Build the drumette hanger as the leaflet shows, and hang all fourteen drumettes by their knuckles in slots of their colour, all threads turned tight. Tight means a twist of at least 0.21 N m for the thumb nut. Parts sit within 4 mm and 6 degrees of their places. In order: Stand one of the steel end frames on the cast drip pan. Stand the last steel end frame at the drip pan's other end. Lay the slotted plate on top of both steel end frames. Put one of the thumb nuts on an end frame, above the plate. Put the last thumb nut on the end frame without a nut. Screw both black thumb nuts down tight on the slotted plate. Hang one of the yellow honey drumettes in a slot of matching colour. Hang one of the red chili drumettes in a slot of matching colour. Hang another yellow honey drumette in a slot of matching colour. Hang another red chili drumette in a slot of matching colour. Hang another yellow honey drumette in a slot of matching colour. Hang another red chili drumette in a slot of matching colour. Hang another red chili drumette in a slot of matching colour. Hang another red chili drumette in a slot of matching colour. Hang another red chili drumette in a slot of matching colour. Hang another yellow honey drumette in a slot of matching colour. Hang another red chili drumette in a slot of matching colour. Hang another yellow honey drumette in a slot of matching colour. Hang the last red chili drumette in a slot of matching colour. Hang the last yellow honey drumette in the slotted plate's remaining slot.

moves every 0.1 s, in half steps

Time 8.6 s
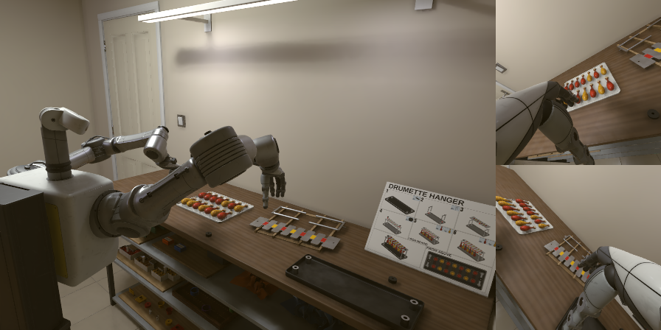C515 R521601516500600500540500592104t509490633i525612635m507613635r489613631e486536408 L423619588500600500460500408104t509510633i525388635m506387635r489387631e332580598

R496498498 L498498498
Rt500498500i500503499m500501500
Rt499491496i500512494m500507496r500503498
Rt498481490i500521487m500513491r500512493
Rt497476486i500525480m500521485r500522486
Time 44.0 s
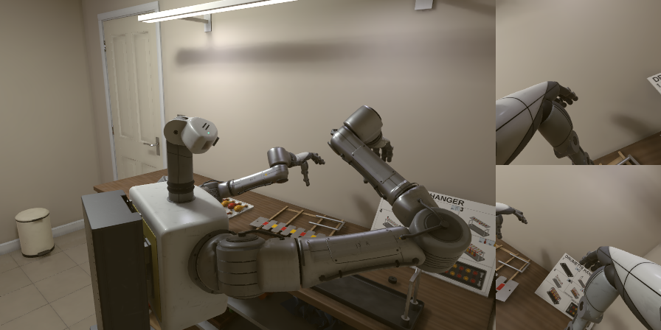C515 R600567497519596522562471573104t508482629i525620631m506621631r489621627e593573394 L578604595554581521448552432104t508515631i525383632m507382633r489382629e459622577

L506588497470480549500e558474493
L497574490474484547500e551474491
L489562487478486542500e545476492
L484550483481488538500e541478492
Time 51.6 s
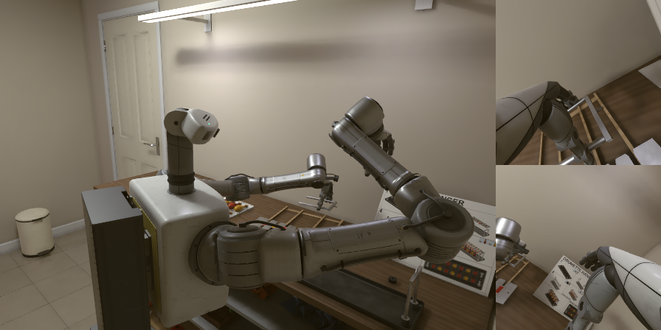C515 R601560497519596522562471573104t508482629i525620631m506621631r489621627e593567394 L589633587500600500447500415095t509506634i524394637m507396636r489394631e489609566

R498446498e499454506 L498446498t498471503e508452495
R498452498e500458504 L498450498t498471503e508452495
R498454498e500458504 L498450498t498471503e508452495
R498454498e500458502 L498450498t498472503e508452495
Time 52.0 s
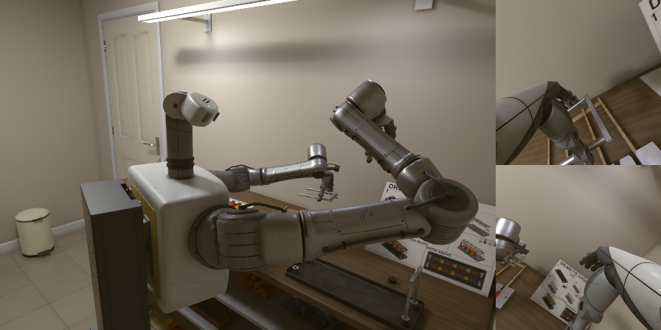C515 R601549497518596522563471573104t508482629i525620631m506621631r489621627e593557394 L589622587500600500447500415095t509506634i524394637m507396636r489394631e489599566

R496452498e500458502 L498452498t498472503r500507501e508452495
R496450496e500456504 L498450498t498472503e508450497
R496452498e500458504 L498450498t497472503i500511502e508452497
R498456498e500462504 L498454498t497471503e508456495
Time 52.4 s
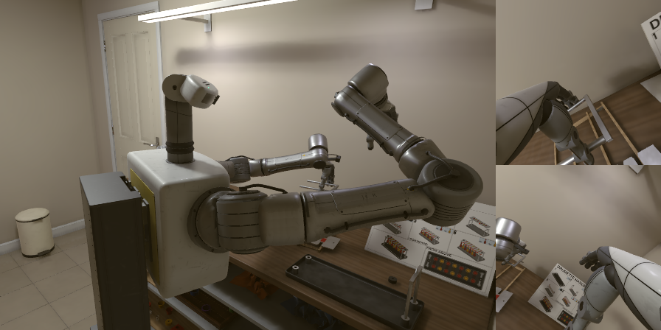C515 R600540497519596522562471573104t508482629i525620631m506621631r489621627e593547394 L589613587500600500447500415095t509506634i524394637m507396636r489395632e489589566

R498456498e500460502 L498454498t497471503e508456495
R498458498e500462502 L498456498t497471503r500506501e506456495
R498454496e500460504 L496452498t497471503e506454497
R498454496e500462504 L496454496t497471503e506454495
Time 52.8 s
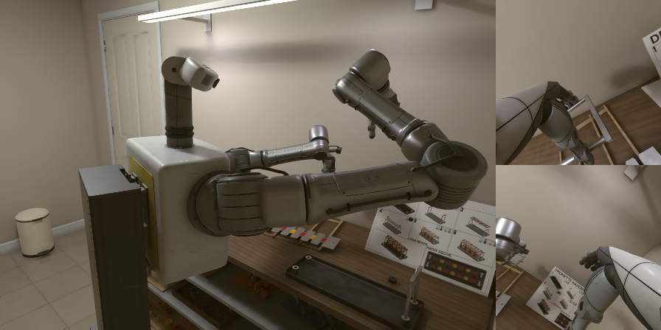C515 R601532497518596522562471573104t508482629i525620631m506621631r489621627e593538394 L589605587500600500447500415095t509506634i525394637m507396636r489395632e489581566

R498454498e500458502 L498452498t497471503e508454495
R496462498e500462502 L498460498t497471503e508456495
R496472498e502472500 L498468498t497471503e506464495
R498484498 Lt497471503e506480495
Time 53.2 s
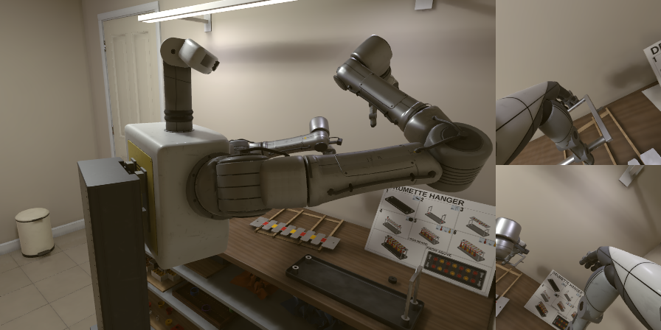C515 R600523497519596522562471573104t508482629i525620631m506621631r489621627e593530394 L589596587500600500447500415095t509506634i525394637m507396636r489395632e489572566

Lt497471503
L498496498t497471503r501506501
Lt497471503
Lt497471503
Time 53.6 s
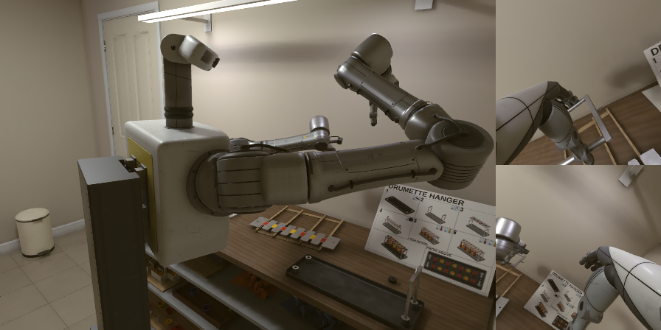C515 R601523497518596522562471573104t508482629i525620631m506621631r489621627e593529393 L589596587500600500447500415095t509506634i525394637m507396636r489395632e489571565

R496496496 Lt497472503r500505500
L493496489496500498500t497472503
L486498477487502493500t497472503
L478502462475506488500t497472503r500506501
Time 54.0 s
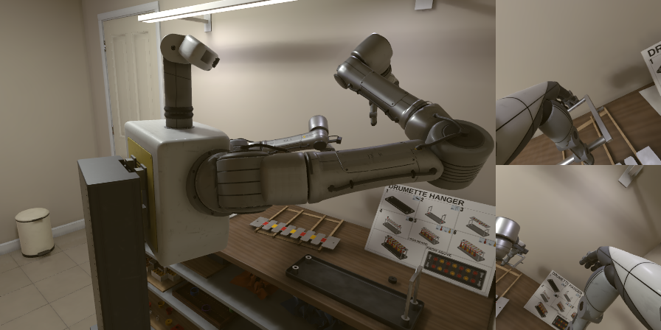C515 R601523497518596522562471573104t508482629i525620631m506621631r489621627e593529393 L588596586501600498447499415095t509506634i525394637m507396636r489395631e487573566

L469506447462510481500t497472503i499510502r500507501
L462508435456514478500t497472503
L457512428453516474500t497472503r500506501
L457516424451516470500t497472503
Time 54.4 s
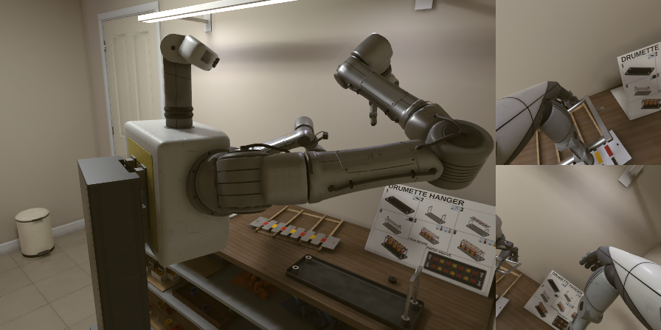C515 R600523497518596522562471573104t508482629i525620631m506621631r489621627e593529393 L582598571515593468438483423095t509506634i524394637m507396636r489395632e476584568

L456522420451516468500t496472503
L456526420453518466500t496472503e422586479
L456532418456518462500t496472503e419592467
L456536416458516458500t496472503
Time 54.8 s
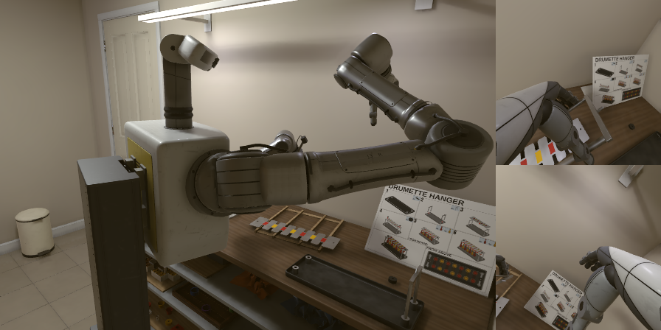C515 R601523497518596522562471573104t508482629i525620631m506621631r489621627e593529393 L573603554530572438425477438095t509506634i524394637m507396636r489395632e459602564

L456542414460512456500t496472503
L454548412462508453500t496472503
L453552408464504453500t496472503
L451554406468494453500t496472503
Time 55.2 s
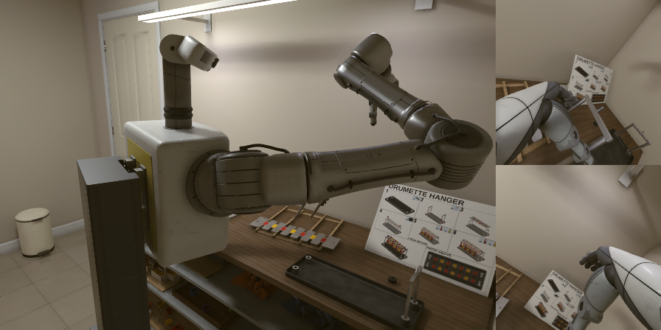C515 R600523497518596522562471573104t508482629i525620631m506621631r489621627e593529394 L566610538542545421416487447095t509506634i524394637m507396636r489395632e440624547

L449554404470484453500t496472503
L449554406474476458500t496472503
L454550414477468468500t496472503
L464548431480468480500t496472503i500510502
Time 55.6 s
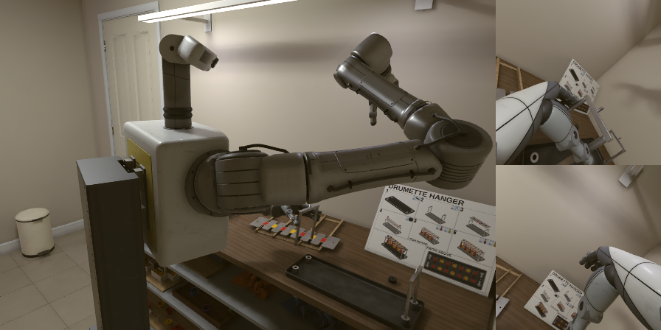C515 R600523497518596522562471573104t508482629i525620631m506621631r489621627e593529394 L555621518564510424424502435095t509507634i524394637m507396636r489395632e422641512

L471550446485472487500t496472503e457514383
L483548467489480495500t496472503e463500449
L490542483494490499500t495472502
L495526494t495472502
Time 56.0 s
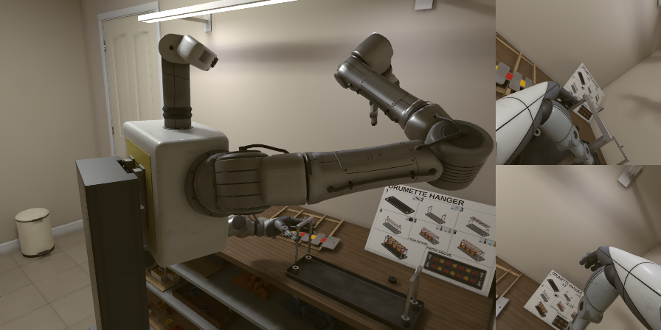C515 R601523496518596522562471573104t508482629i525620631m506621631r489621627e593529394 L552631511576501435435500424095t509506634i524394637m507396636r489395632e414642496

Lt495472502
Lt495472502
L498498498t495472502
Lt495472502
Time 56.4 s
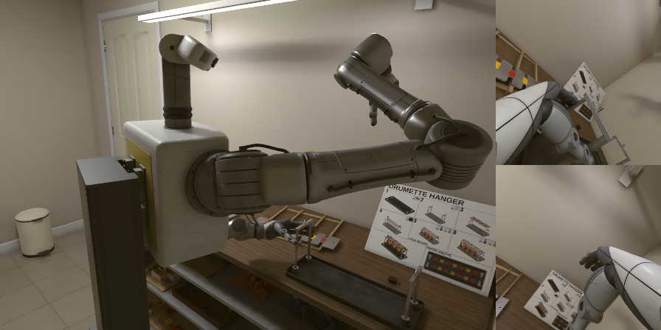C515 R601523497518596522562471573104t508482629i525620631m506621631r489621627e593529394 L552632511576500435435500424095t509506634i524394637m507396636r489395632e413642496

L498500500t495472502
L500504504500498500500t495472502
L501506506t495472502
L500504504t495472502
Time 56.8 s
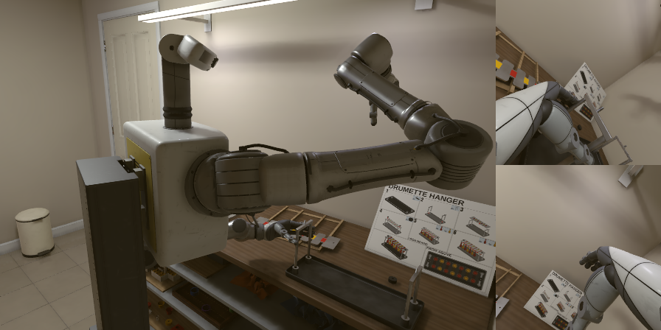C515 R601523497518596522562471573104t508482629i525620631m506621631r489621627e593529394 L552633511576500435435500424095t509506634i524394637m507396636r489395632e414642497

Lt495472502
L498502498t495472502
L498504498t495472502
L498508498t495472502
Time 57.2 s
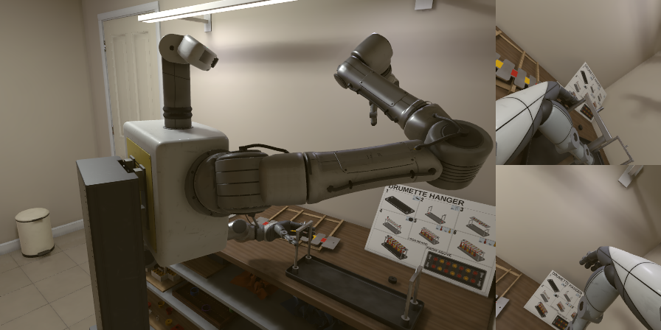C515 R601523497518596522562471573104t508482629i525620631m506621631r489621627e593529394 L552635511576501435435500424095t509506634i524394637m507396636r489395632e414642497

L498508500t494472502
L498508500t494472502
L498508500t494472502i500509501
L498508500t494472502
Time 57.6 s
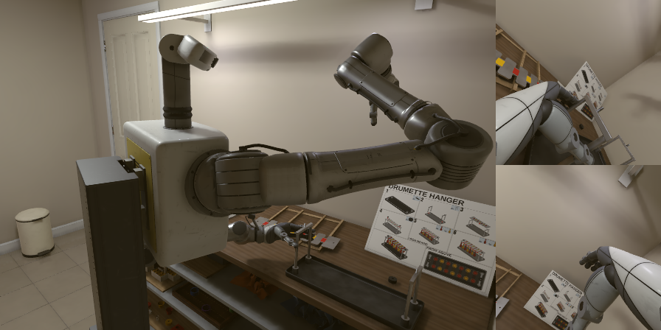C515 R601523497518596522562471573104t508482629i525620631m506621631r489621627e593529394 L552637512576500435435500424095t509506634i524394637m507396636r489395632e413642499

L498508498t494472502
L498508498t494472502i500509502
L498508498t494472502
L498508498t494472502
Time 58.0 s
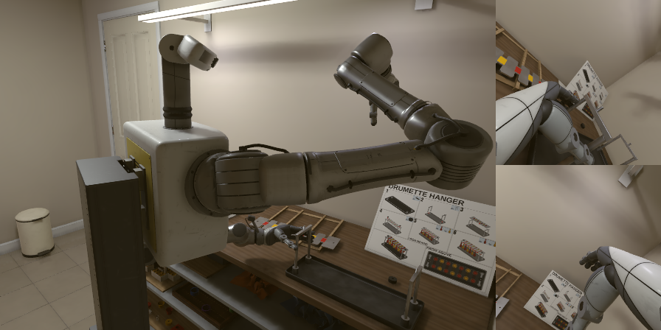C515 R601523497518596522562471573104t508482629i525620631m506621631r489621627e593529394 L552639512576500435435500424095t509506634i524394637m507396636r489395632e413641500

L498508498t494475502i500508501m500510500
L498506500t497489502i500504501m500505500r500503500
Lt500501500i500499500m499500500r500499500
Lm500499500
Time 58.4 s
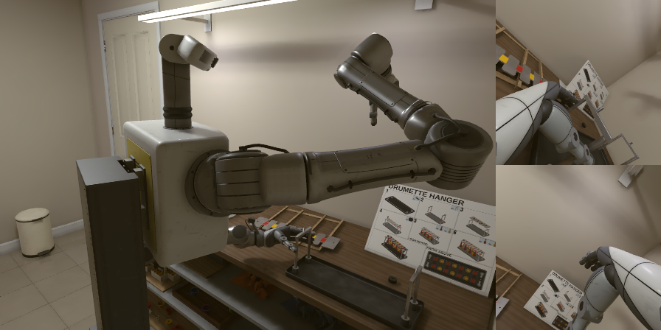C515 R601523497518596522562471573104t508482629i525620631m506621631r489621627e593529394 L552641512576501435435500424097t509508634i524393637m506396636r489394632e412641502

L498498498i500499500m500499500r500499500
Lt500499500m501499500r500499500
Lt500501500i500499500m500498500r500498500
Lt499505497i500493497m500493500r500493499
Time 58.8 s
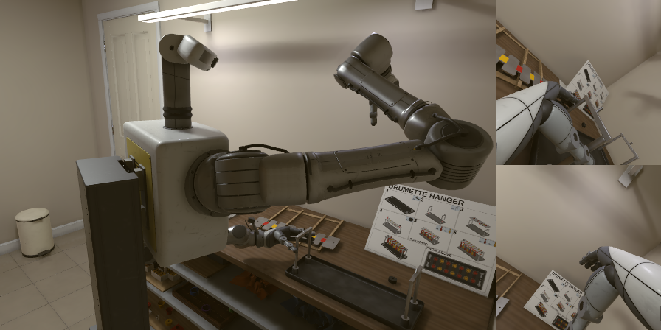C515 R601523497518596522562471573104t508482629i525620631m506621631r489621627e593529394 L552640512576501435435500424100t509509633i524392636m507393636r489392632e412641502

Lt499511494i500488493m500487496r500489497
Li501483490m500488495r500488495
Lt499505497i501490494
Li500498499
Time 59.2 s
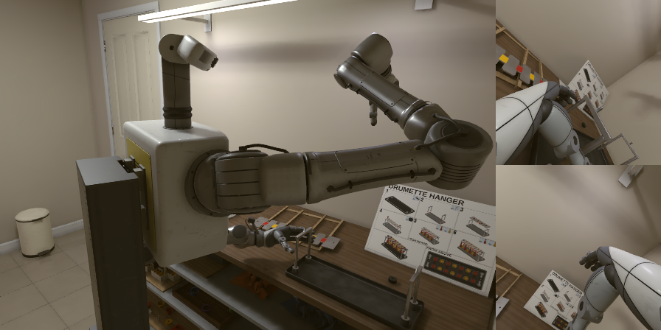C515 R601523497518596522562471573104t508482629i525620631m506621631r489621627e593529394 L552640512576501435435500424104t508519628i525377628m507380631r489380627e412641501

hold
hold
Li500501501
hold
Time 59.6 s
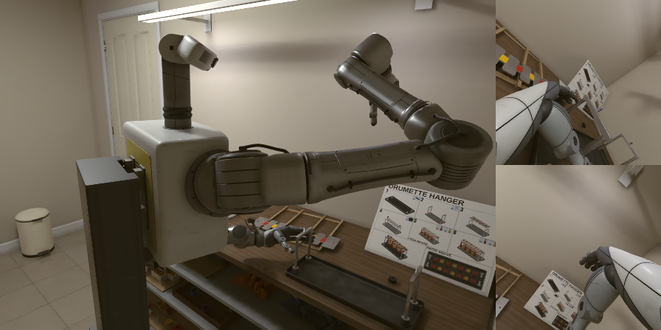C515 R601523497518596522562471573104t508482629i525620631m506621631r489621627e593529394 L552640512576501435435500424104t508518628i525379630m507380631r489379627e412641501

hold
L487498509
L476494518
L472482521
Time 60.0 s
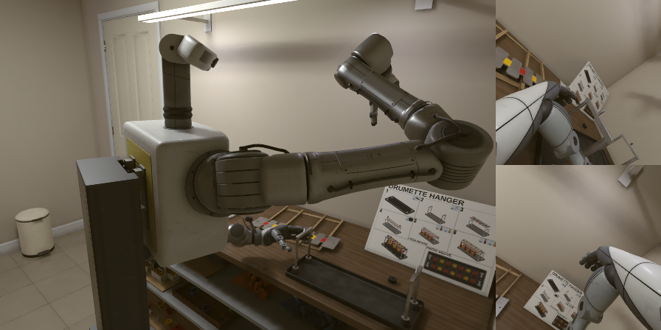C515 R601523497518596522562471573104t508482629i525620631m506621631r489621627e593529394 L549640514576501435435500424104t508518628i525379630m507380631r489379627e410640504

L475466516
L479458514
L481458512
L489472507
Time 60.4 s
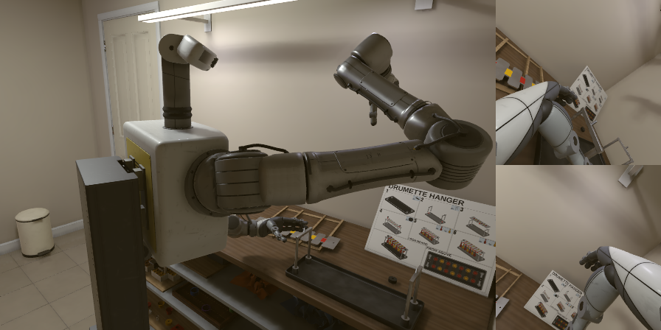C515 R601523497518596522562471573104t508482629i525620631m506621631r489621627e593529394 L545632517576501435435500424104t508518628i525379630m507380631r489379627e407639503

hold
hold
hold
hold
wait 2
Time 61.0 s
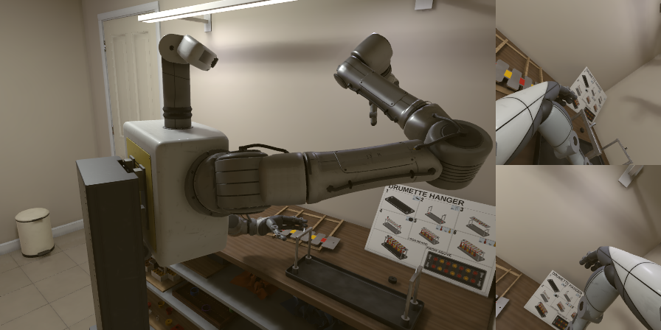C515 R601523497518596522562471573104t508482629i525620631m506621631r489621627e593529394 L545632517576501435435500424104t508518628i525379630m507380631r489379627e407639503

L500500498
hold
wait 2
Lm500501500
Lt500498502i497502502m499518501r499509502
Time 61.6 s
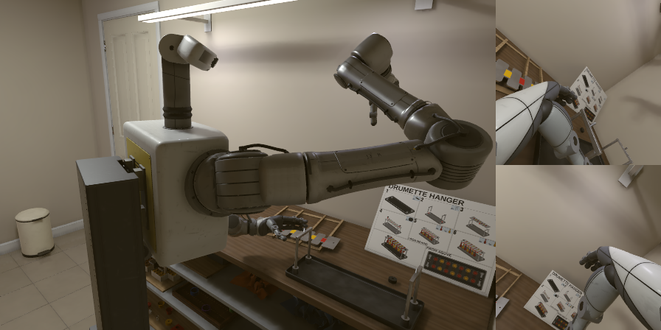C515 R601523497518596522562471573104t508482629i525620631m506621631r489621627e593529394 L545632517576501435435500424104t508518628i525379630m507380631r489379627e407639503

Lt500495504i494505503m498550490r498541499
Lt501493504i493508503m499564466r499569476
Lt501493503i495507502m501550452r501564448
Li497504501m502524462r502535452
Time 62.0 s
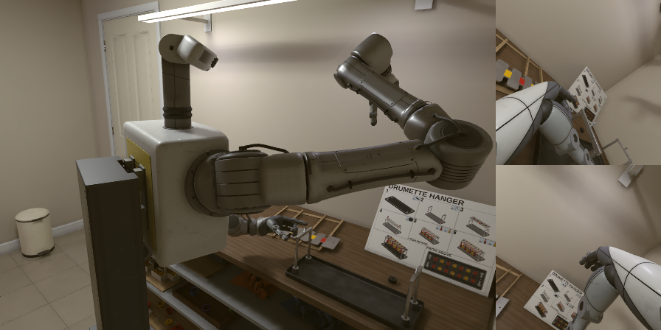C515 R601523497518596522562471573104t508482629i525620631m506621631r489621627e593529394 L545632517576501435435500424084t508513632i518386634m505440609r487437615e407639503

Lm501507482
Lm501502494r501501493
Lr500500494
L499492506502498502500t501494501i500508502
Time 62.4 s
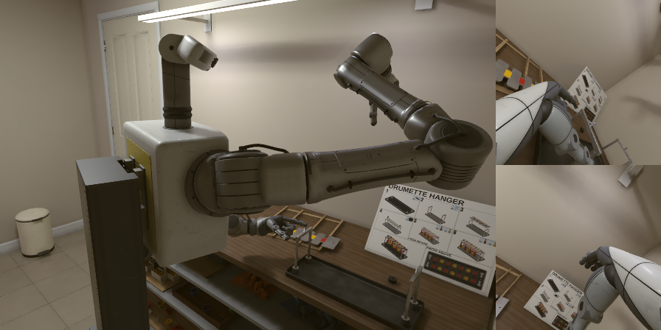C515 R601523497518596522562471573104t508482629i525620631m506621631r489621627e593529394 L545632517576501435435500424073t509510633i516388634m507453581r489457575e407639503

L502480520507498507500t501491501i500509501
L504472542514498517500t502489501i500508501
L508474570523494528500t501496500i500504500
L511484595530492537500t501497500i500504500
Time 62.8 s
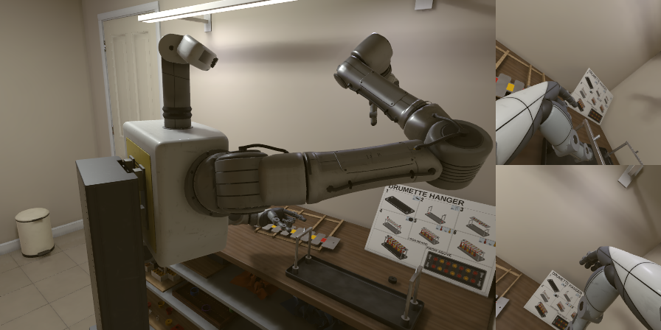C515 R600523496519596522562471573104t508482629i525620631m506621631r489621627e593529394 L547628526577515438437500422057t510499634i516398636m507453580r489457571e412641504

L514490611536492543500t500499500i500503500
L517498615540492546500t500489501i500511501m500500498r500500498
L516502611541492550500t500499500i500501500m499500500r501500500
L515508599541492552500t500495500i500505500m500500499
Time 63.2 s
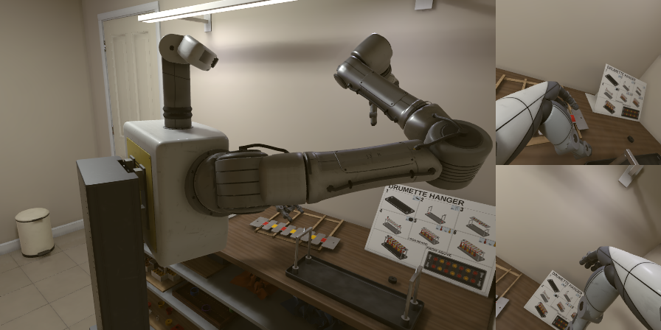C515 R601523497519596522562471573104t508482629i525620631m506621631r489621627e593529394 L550630549568554451441501419047t511493635i516406636m507453579r489457570e424637523

L514514583539492553500t500487499i501513499m500500497r500499498
L512522563537492553500t500502500i500499500m500500501r499500500
L511528549535492555500t499506499i500493499
L510532539533492555500
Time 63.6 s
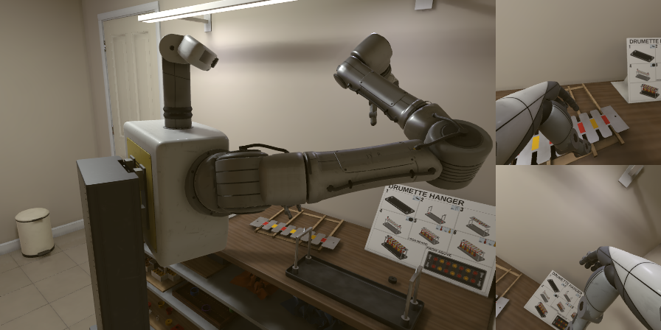C515 R600523497519596522562471573104t508482629i525620631m506621631r489621627e593529394 L552635564547583470444501417042t512490635i517409636m507453579r489456570e437630538

L509538533533492555500
L509542527531490551500i500498500
L508544521526490546500
L505544514519494534500
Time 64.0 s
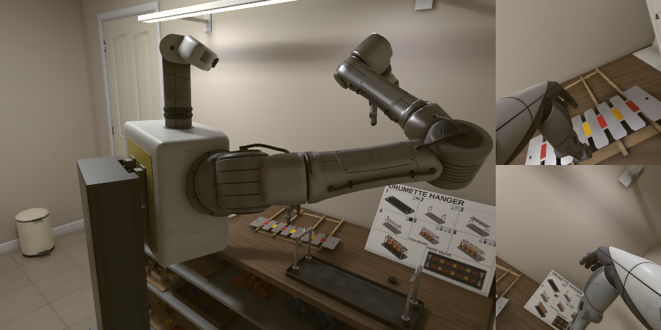C515 R601523497519596522562471573104t508482629i525620631m506621631r489621627e593529394 L553644572514599492450500413053t511497634i516401635m506453581r489457571e451624544

L503540508512496521500
L498532502507498509500
L498514500502500504500
hold
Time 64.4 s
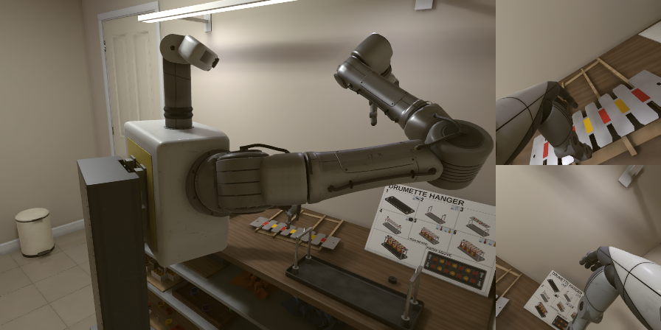C515 R600523497519596522562471573104t508482629i525620631m506621631r489621627e593529394 L553652574500600501452501412053t511497634i516401635m506453581r489457571e454624544

hold
hold
L498516498e498498502
L498534500
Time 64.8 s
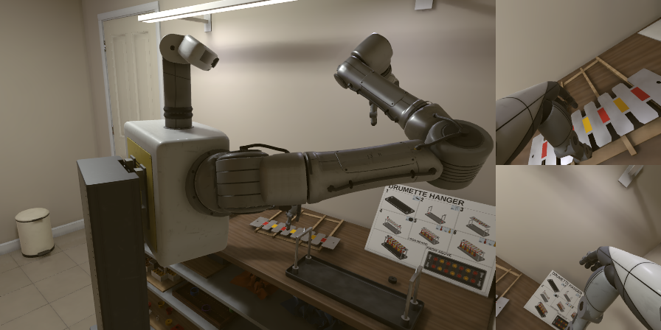C515 R601523497518596522562471573104t508482629i525620631m506621631r489621627e593529394 L553654574500600500452500412053t511497634i516401635m506453581r489457571e454623544

L498542500
L498542500t501497500i500503500
L498538498t501494500i500506500
L498532498t501494500i500506500
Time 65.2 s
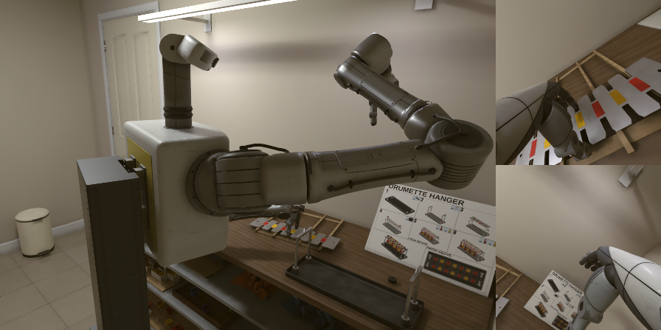C515 R601523497519596522562471573104t508482629i525620631m506621631r489621627e593529394 L553662575500600500452500412048t512493634i516405635m506453581r489457571e453625542

L498518498t501494500i500506500
Lt501495500i500506500
Lt501495500i500506500
Lt500500501i500506500
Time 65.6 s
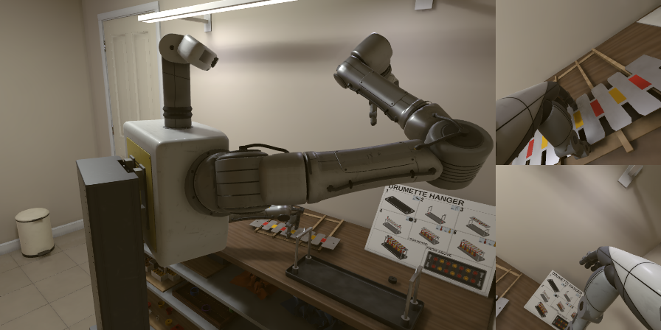C515 R600523496519596522562471573104t508482629i525620631m506621631r489621627e593529394 L553664575500600500452500412043t512491633i516410635m506453581r489457571e453626541

L500502500i500506500
Li500506500
Lt500502500
Lt500502500i500505500
Li500505500
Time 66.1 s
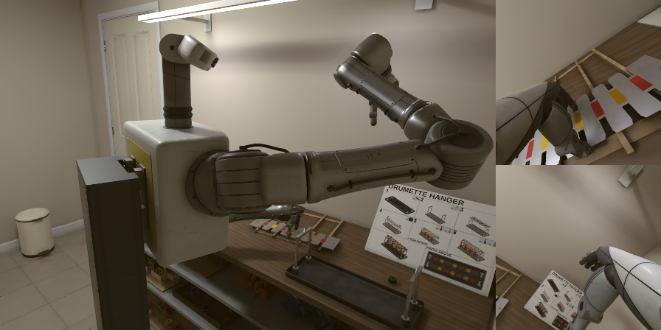C515 R600523497518596522562471573104t508482629i525620631m506621631r489621627e593529394 L553664575500600500452500412043t512492634i516414635m506453581r489457571e453625541

Li500505500
Li500501500
Lt500488500i501510499m500500498r501500499
Lt501477498i502521496m500500496r501500497
Lt502469497i504528494
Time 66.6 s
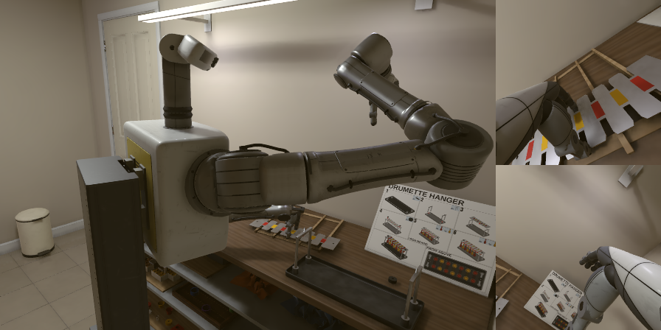C515 R600523497519596522562471573104t508482629i525620631m506621631r489621627e593529394 L553664575500600500452500412041t511493634i516418635m507453579r489457570e453625541

Lt502470497i503526494m500500497r500500497
Lt502470495i503523493m500500497r500500497
Lt502472494i502521493m500500497r500500497
Lt502471494i502521493m500500497r500500497
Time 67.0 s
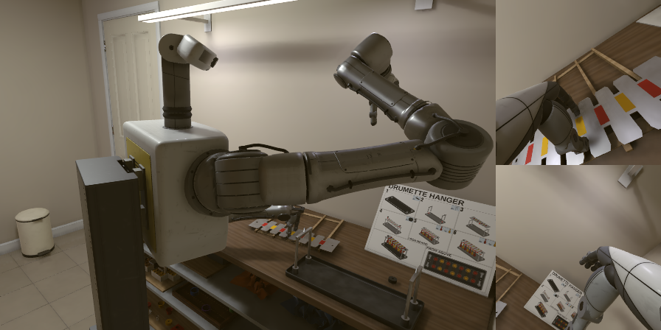C515 R600523496519596522562471573104t508482629i525620631m506621631r489621627e593529394 L553664574499600499452499412026t513484634i518430634m507453574r490457566e453625541

R496496498 L498498502t502470493i502523492m500500497r500499497
R483478494500498500500 L498478502t503469494i503524492m500500497r500499497
R467458487500494500500 L498454500t503470493i504525491m500500497
R439444473498488500500 L498430500506508499500t501473494m500500497r500499498
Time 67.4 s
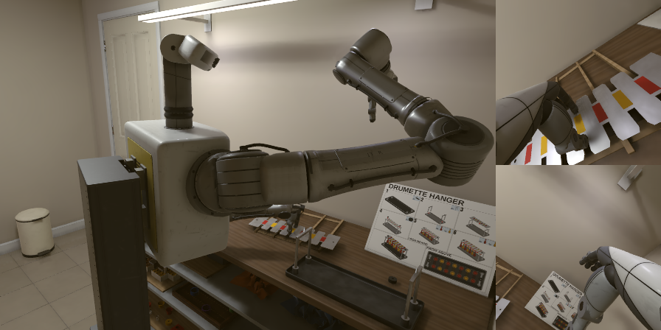C515 R599520496518596522562471573104t508482629i525620631m506621631r489621627e593527394 L553662575500600500452499412023t514480634i517430634m507453571r490456563e453625542

R416438460498484502500 L496420500508518503500t501474494m500499498e503472536
R401436453498480502500 L496420500513532507500t501474494m500499498r499499499
R397438455498478502500 L498426500517540510500t501474494m500499499r499498499
R398442457498478502500 L498436502519544510500t501474494
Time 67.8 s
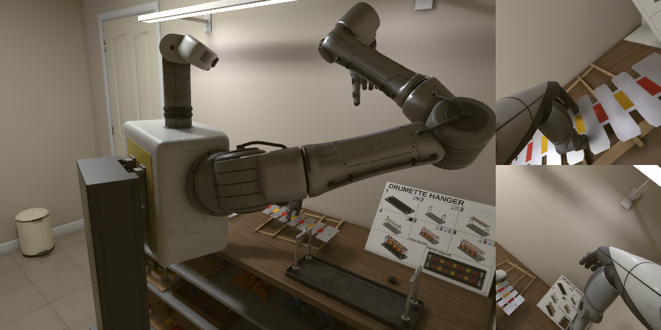C515 R579507488514596523551472581104t508482629i525620631m506621631r489621627e591518391 L552645576496599509435505424023t514480634i519430634m507452568r489454561e452619550

R399442455498478502500 L500442504519546508500t501474494
R399444449498480502500 L498444502519546506500t501474494
R398448441498482502500 L496444498518546504500t501474494
R399456431e479446470 L494446497516546503500t501474494
